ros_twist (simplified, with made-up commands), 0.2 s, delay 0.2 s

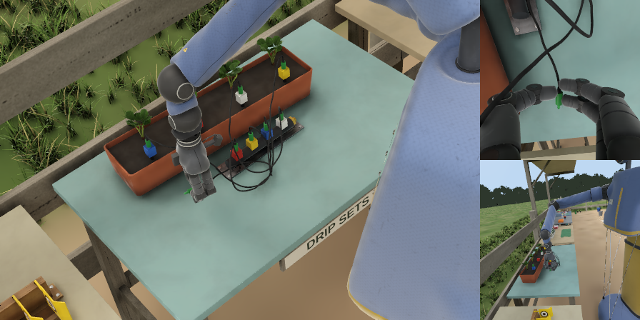R 750 -107 75, 2 2 -100, -87 49 -1, 4, tips 0 -16 158, 15 7 160, -15 14 160. Base. Camera -219 844 1622, 44 -52 -73, -82 -56 -10

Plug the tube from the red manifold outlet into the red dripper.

twist: {linear: {x: 0.003, y: 0.015, z: 0.111}, angular: {x: 0.01, y: -0.01, z: -1.47}}
gripper: {position: 0.000}
thumb: {thumb_x: 0.000, thumb_y: 0.011, thumb_z: -0.005}
index: {index_x: 0.000, index_y: -0.003, index_z: -0.005}
middle: {middle_x: 0.000, middle_y: 0.000, middle_z: 0.000}
cmd_vel: {linear: {x: 0.000, y: 0.000}, angular: {z: 0.00}}
